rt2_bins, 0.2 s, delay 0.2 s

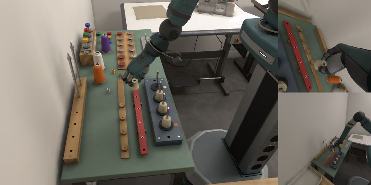R 587 24 975, 10 -24 -96, 93 37 0, 21, tips 14 30 125, 22 66 124, 4 66 123. Base. Camera 669 683 1513, -11 -74 -67, -99 14 0

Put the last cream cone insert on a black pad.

0 99 109 139 127 128 117 238 128 128 128 128 128 128 128 128 128 128 128 128
